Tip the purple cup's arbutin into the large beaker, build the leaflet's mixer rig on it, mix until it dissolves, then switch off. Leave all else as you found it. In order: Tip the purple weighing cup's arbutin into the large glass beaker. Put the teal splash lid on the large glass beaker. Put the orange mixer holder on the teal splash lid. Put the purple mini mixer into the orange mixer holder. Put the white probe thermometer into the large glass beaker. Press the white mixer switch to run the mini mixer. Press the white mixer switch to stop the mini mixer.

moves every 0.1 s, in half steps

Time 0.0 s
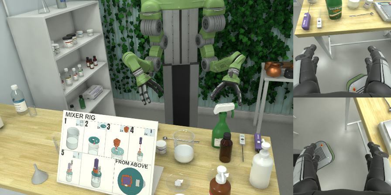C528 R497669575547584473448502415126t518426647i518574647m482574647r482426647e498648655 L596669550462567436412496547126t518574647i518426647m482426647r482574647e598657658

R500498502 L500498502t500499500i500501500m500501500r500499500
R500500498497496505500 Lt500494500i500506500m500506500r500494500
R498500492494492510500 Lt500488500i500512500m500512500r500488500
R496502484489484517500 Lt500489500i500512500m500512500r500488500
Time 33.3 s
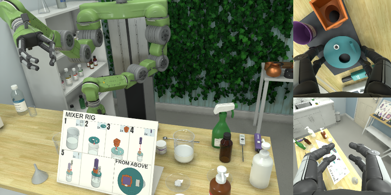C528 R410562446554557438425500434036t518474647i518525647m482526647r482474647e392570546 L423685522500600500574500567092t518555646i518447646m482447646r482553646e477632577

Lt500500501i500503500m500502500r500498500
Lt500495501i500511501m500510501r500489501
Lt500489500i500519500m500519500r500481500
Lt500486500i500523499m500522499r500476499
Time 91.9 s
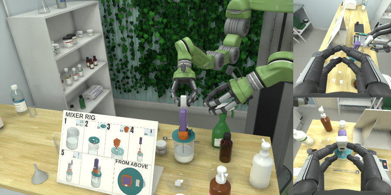C528 R529628477489571430401501516019t518483646i518518646m482520646r482480646e582619572 L546610438419557514517500598000t518505646i518492646m482494646r482506646e644597487

R501562504498500500500 Lr500497498
R500568502
R500564502
R503554503
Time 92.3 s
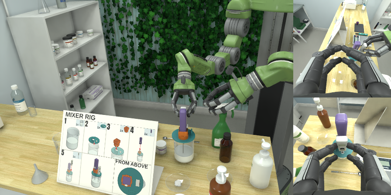C528 R529642477489570430401501516019t518483646i518518646m482520646r482480646e584626574 L546610438419557514517500598000t518505646i518492646m482493645r482506645e644597487

R503542503
R502532502
R500524502
R501512504
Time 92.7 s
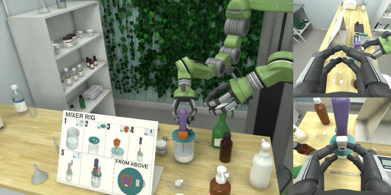C528 R529649476489570430401501516019t518483646i518518646m482520646r482480646e585630575 L546610438419557514517500598000t518505646i518492646m482493645r482506645e644597487

hold
Lt500498499
hold
hold
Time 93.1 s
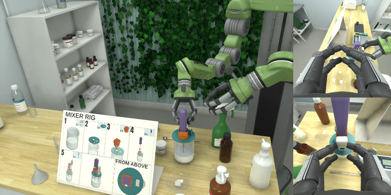C528 R529650477489570430401501516019t519483646i518518646m482520646r482480646e585630576 L546610438419557514517500598000t518505646i518492646m482493645r482506645e643597487

Rt500499499i500498499m500505500r500495500
Rt500494499i500503499
Rm500505500r500495500
Rt500494499i500503499m500506500r500494500
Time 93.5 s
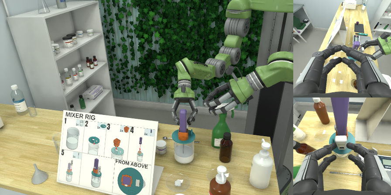C528 R529650477489570430401501516025t519478646i518519645m482525647r482475647e585630576 L546610438419557514517500598000t518505646i518492646m482493645r482506645e643597487

R502496502t500491500i500506500m500506500r500494500
Rt500492501i500507501 L503498503
Ri500508501
Ri500507501
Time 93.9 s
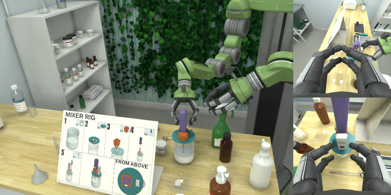C528 R529650477489570430401501516041t519470646i518526646m482531647r482469647e585630575 L546610438419557514517500598000t518505646i518492646m482493645r482506645e644597487

hold
hold
R500494498491500498500 L490500519
R499490494481502498500 L476504536
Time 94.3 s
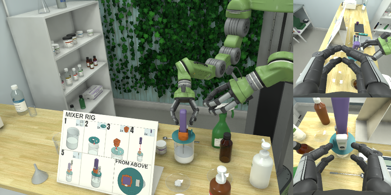C528 R529649476489569428401502516046t519469646i518531646m482531647r482469647e585630576 L545610439419557514517500598000t518505646i518492646m482493645r482506645e643597488

R498484492471504498500 L459506555
R497480488463504498500 L449506565
R498476482454502498500 L446508570
R497474478450502497500 L452510567
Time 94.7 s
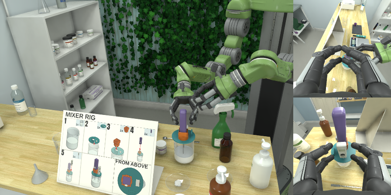C528 R528645472488549413402507517046t519469646i518531646m482531647r482469647e587637580 L535612452419557514517500598000t518505646i518492646m482493645r482506645e639600494

R497474480454504496500 L461508552
R498480482460504497500 L472506537
R499488476473504498500 L488502519
R497494468484502500500 L499500506
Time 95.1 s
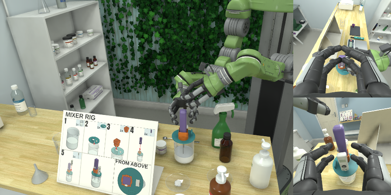C528 R527641467487524404402514517046t519469646i518531646m482531647r482469647e588642582 L529614460419557514517500598000t518505646i518492646m482493645r482506645e636602499

R498500464
R499506467496500501500
R502502481
R501500496 L503498503
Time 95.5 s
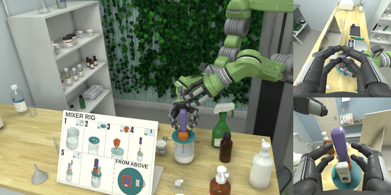C528 R526641460487520403402515516046t519469646i518531646m482531647r482469647e587641578 L529614459419557514517500598000t518505646i518492646m482493645r482506645e636602499

hold
hold
hold
R502498502
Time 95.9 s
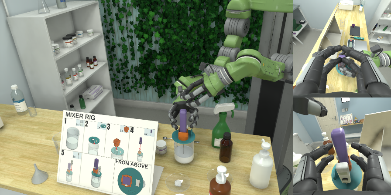C528 R526641461487520403402514516046t519469646i518531646m482531647r482469647e587641578 L529613460419557514517500598000t518505646i518492646m482493645r482506645e636602499

hold
R504498501
L504498501
R502498502 Lt500497499
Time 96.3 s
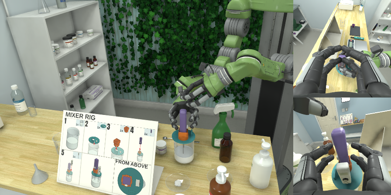C528 R527641460487520403402514516046t519469646i518531646m482531647r482469647e587641578 L529614459419557514517500598000t518505646i518492646m482493645r482506645e636602499

hold
hold
R500498502 L493510504
R500498502502500502500 L485518506
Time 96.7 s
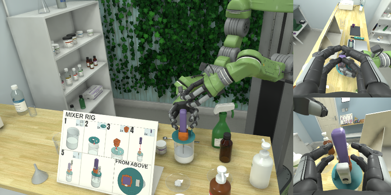C528 R526641460487520403402514516046t519469646i518531646m482531647r482469647e587640578 L528614459419557514517500598000t518504646i518492646m482493645r482506645e635602498

L481524508500498500500
R501498504500500500500 L485520507
L493522506t500498499
L498518502
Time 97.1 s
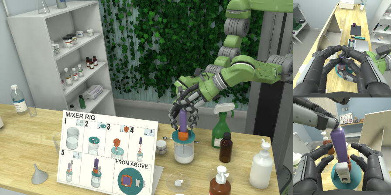C528 R526641460486521403402514517046t519469646i518531646m482531647r482469647e587640578 L525619460419557514517500599000t518505646i518492646m482493645r482506645e634604499

L502518502
L502524502
L502526502
hold
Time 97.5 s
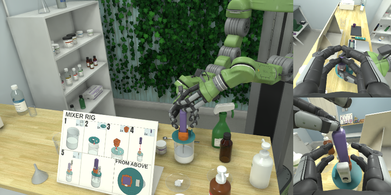C528 R527641461486521403402514517046t519469646i518531646m482531647r482469647e587640578 L525620461418556513516501599000t518505646i518492646m482493645r482506645e634605499

hold
hold
hold
hold
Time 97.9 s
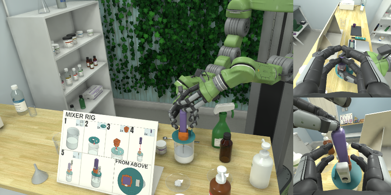C528 R526641461486521403402514517046t519469646i518531646m482531647r482469647e587640578 L525620461418556513516501599000t518505646i518492646m482493645r482506645e634605499

R500500498
R498500498
R498500498
hold
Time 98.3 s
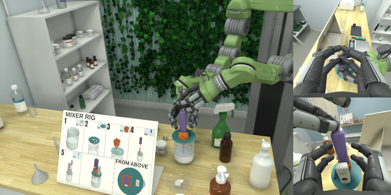C528 R526641461487521403402514517046t519469646i518531646m482531647r482469647e586640577 L525620461418556513516501599000t518505646i518492646m482493645r482506645e634605499

hold
hold
Rt500502500i500498500m500498500r500502500 Lr500496500
Rt500507500i500493500m500492500r500508500
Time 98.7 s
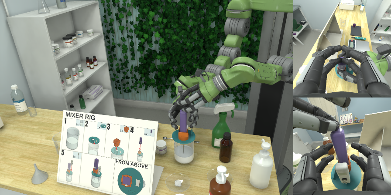C528 R526641461486521403402514517045t519470646i518531646m482531647r482469647e586640577 L525620461418556513516501599000t518505646i518492646m482493645r482506645e634605499

Rt500511500i500488500m500488500r500512500
Rt500511500i500489500m500488500r500512500 Lm500504499
Rt500506498i500490497m500490497r500511497 Lr500497499
Rt500517492i500476489m500472487r500528487
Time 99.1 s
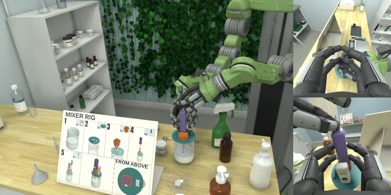C528 R526641461487521403402514517025t519479647i518519646m482523647r482477647e586640577 L525620461418556513516501599000t518505646i518492646m482492645r482505645e634605499

Rt500529484i500463477m500457473r500542474
Rt500531483i500461475m500454470r500545470
Ri500462476m500455471r500545472
Rt500529484
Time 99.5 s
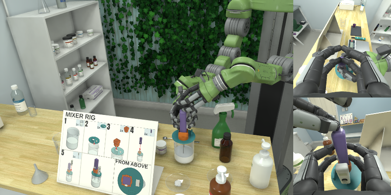C528 R526641460486521403402513516021t519481645i518517644m482522646r482479646e586640577 L525620461418556513517501599000t518505646i518492646m482493645r482506645e634605499

hold
Lr500497499
hold
hold
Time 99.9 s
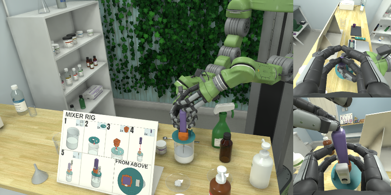C528 R526641460486521403402513517021t519481645i518517644m482522646r482479646e586640577 L525620461418556513517501599000t518505646i518492646m482493645r482506645e634605499

hold
Rt500502498i500488495
Rt500474501i500514501
Rt500473501
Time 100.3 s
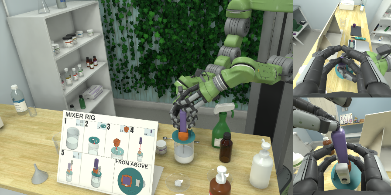C528 R526641460486521403402513517028t519475645i518518644m482521646r482479646e586640577 L525620461418556513517501599000t518505646i518492646m482493645r482506645e634605499

Rt500472500i500515502r500545472
Rt500492499i500515500
Rt500504500i500514499
Rt500509501i500512499
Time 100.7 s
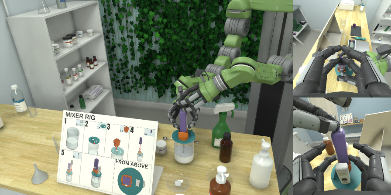C528 R526641460486521403402514517069t519453645i518538645m482521646r482479646e586640577 L525620461418556513517501599000t518505646i518492646m482493645r482506645e634605499

hold
hold
hold
hold
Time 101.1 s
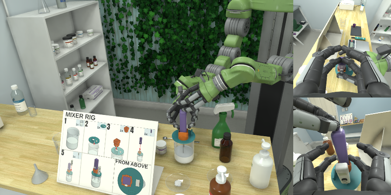C528 R526641460486521403402514517069t519459646i518545645m482521646r482479646e586640577 L525620461418556513517501599000t518505646i518492646m482493645r482506645e634605499

hold
hold
hold
hold
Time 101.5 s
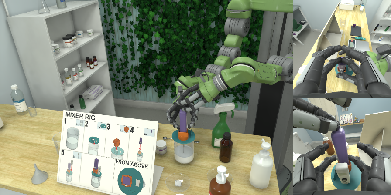C528 R526641460486521403402514517069t519459646i518545645m482521646r482479646e586640577 L525620461418556513517501599000t518505646i518492646m482493645r482506645e634605499

hold
R502502500502500508500
R502502500504500518500
R504504501503500524500
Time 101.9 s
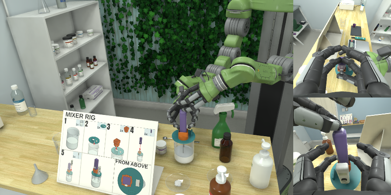C528 R526641460485521403402507517069t519459646i518545645m482521646r482479646e587640577 L525620461418556513517501599000t518505646i518492646m482493645r482506645e634605499

R504504501504500526500
R504504499504500528500
R504504499504500528500
R504504501503500524500
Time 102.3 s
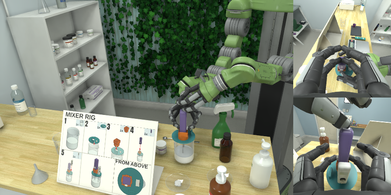C528 R527642460481520404402488517069t519459646i518545645m482521646r482479646e589642578 L525620461418556513516501599000t518505646i518492646m482493645r482506645e634605499

R504504499504500519500
R500502500502500508500
R498500500500500498500
R498500500499500494500
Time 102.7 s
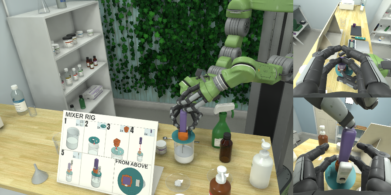C528 R528642460480520404403483517069t519459646i518545645m482521646r482479646e589643578 L525619460418556513516501599000t518505646i518492646m482493645r482506645e634605499

R498500500501500494500
hold
R500500500500500500500
hold
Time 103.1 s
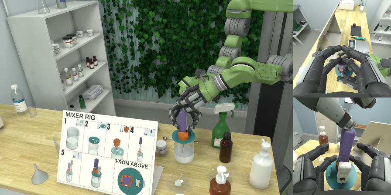C528 R527642460481521404402487517069t519459646i518545645m482521646r482479646e589642578 L525620461418556513517501599000t518505646i518492646m482493645r482506645e634605499

hold
hold
hold
hold
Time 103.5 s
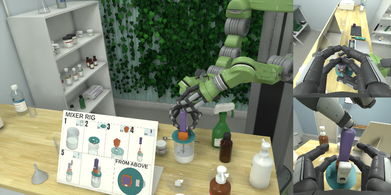C528 R527642460481521404402487517069t519459646i518545645m482521646r482479646e589642578 L525620461418556513516501599000t518505646i518492646m482493645r482506645e634605499

hold
hold
hold
hold
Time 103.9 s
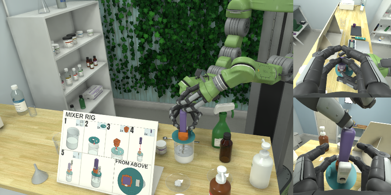C528 R527642460481521404402487517069t519459646i518545645m482521646r482479646e589642578 L525620461418556513516501599000t518505646i518492646m482493645r482506645e634605499

hold
hold
hold
hold
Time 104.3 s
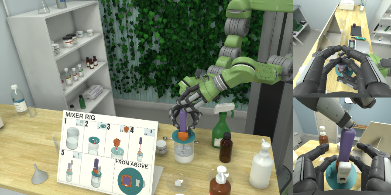C528 R527642460481521404402487517069t519459646i518545645m482521646r482479646e589642578 L525620461418556513516501599000t518505646i518492646m482493645r482506645e634605499

hold
hold
Lm500503499
hold
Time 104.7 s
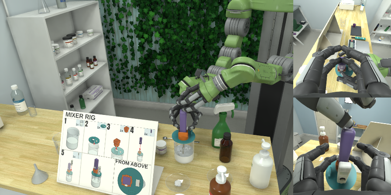C528 R527642460481521404402487517069t519459646i518545645m482521646r482479646e589642578 L525620461418556513516501599000t518505646i518492646m482493645r482506645e634605499

hold
hold
Lr500497500
hold
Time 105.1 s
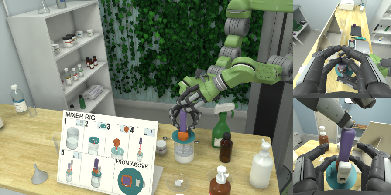C528 R527642460481521404402487517069t519459646i518545645m482521646r482479646e589642578 L525620461418556513516501599000t518505646i518492646m482493645r482506645e634605499

hold
hold
hold
hold
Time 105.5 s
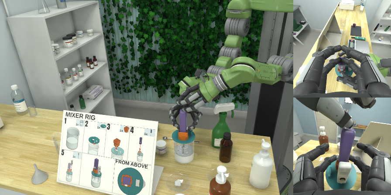C528 R527642460481521404402487517069t519459646i518545645m482521646r482479646e589642578 L525620461418556513517501599000t518505646i518492646m482493645r482506645e634605499

hold
hold
hold
hold
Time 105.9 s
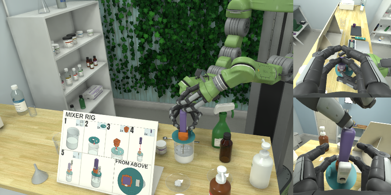C528 R527642460481521404402487517069t519459646i518545645m482521646r482479646e589642578 L525620461418556513517501599000t518505646i518492646m482493645r482506645e634605499

hold
hold
Lr500498499
Lm500503499
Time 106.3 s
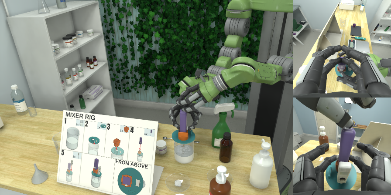C528 R527642460481521404402487517069t519459646i518545645m482521646r482479646e589642578 L525620461418556513517501599000t518505646i518492646m482493645r482506645e634605499

hold
hold
hold
hold
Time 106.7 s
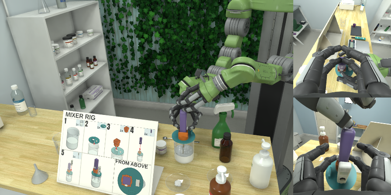C528 R527642460481521404402487517069t519459646i518545645m482521646r482479646e589642578 L525620461418556513516501599000t518505646i518492646m482493645r482507645e634605499

hold
hold
Lr500497500
hold
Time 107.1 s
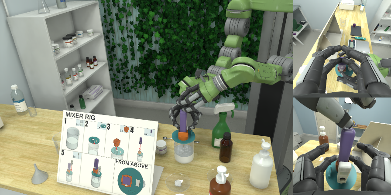C528 R527642460481521404402487517069t519459646i518545645m482521646r482479646e589642578 L525620461418556513516501599000t518505646i518492646m482493645r482506645e634605499

hold
hold
hold
hold
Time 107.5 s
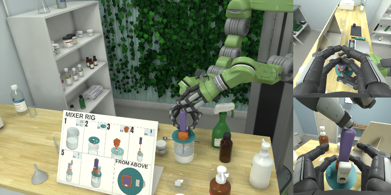C528 R527642460481521404402487517069t519459646i518545645m482521646r482479646e589642578 L525620461418556513517501599000t518505646i518492646m482493645r482506645e634605499

hold
hold
hold
hold
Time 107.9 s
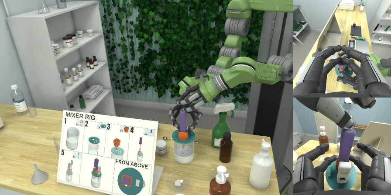C528 R527642460481521404402487517069t519459646i518545645m482521646r482479646e589642578 L525620461418556513517501599000t518505646i518492646m482493645r482506645e634605499

hold
hold
hold
hold
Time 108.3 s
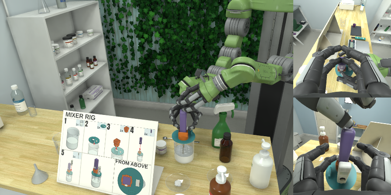C528 R527642460481521404402487517069t519459646i518545645m482521646r482479646e589642578 L525620461418556513517501599000t518505646i518492646m482493645r482506645e634605499

hold
hold
hold
hold
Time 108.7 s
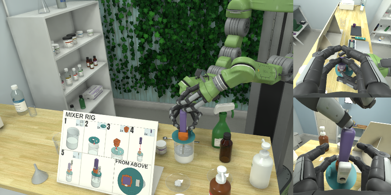C528 R527642460481521404402487517069t519459646i518545645m482521646r482479646e589642578 L525620461418556513517501599000t518505646i518492646m482493645r482506645e634605499

hold
hold
hold
hold
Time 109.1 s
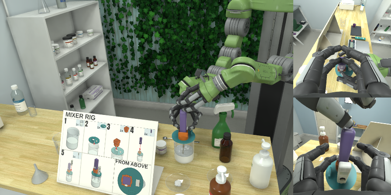C528 R527642460481521404402487517069t519459646i518545645m482521646r482479646e589642578 L525620461418556513517501599000t518505646i518492646m482493645r482506645e634605499

hold
hold
hold
hold
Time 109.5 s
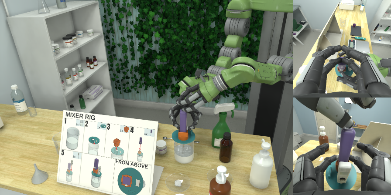C528 R527642460481521404402487517069t519459646i518545645m482521646r482479646e589642578 L525620461418556513517501599000t518505646i518492646m482493645r482506645e634605499

Li500504499
hold
hold
hold
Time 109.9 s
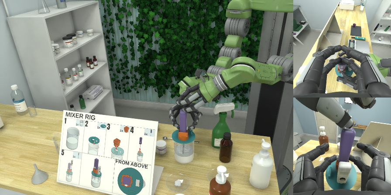C528 R527642460481521404402487517069t519459646i518545645m482521646r482479646e589642578 L525620461418556513517501599000t518505646i518492646m482493645r482506645e634605499

hold
hold
hold
hold
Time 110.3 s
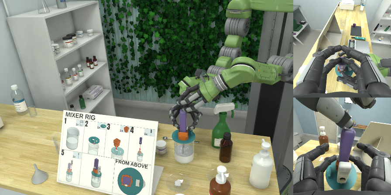C528 R527642460481521404402487517069t519459646i518545645m482521646r482479646e589642578 L525620461418556513517501599000t518505646i518492646m482493645r482506645e634605499

hold
hold
hold
hold
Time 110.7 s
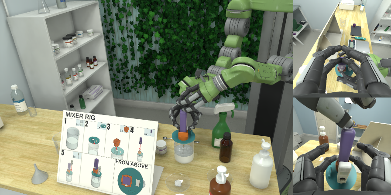C528 R527642460481521404402487517069t519459646i518545645m482521646r482479646e589642578 L525620461418556513517501599000t518505646i518492646m482493645r482506645e634605499

hold
hold
hold
hold
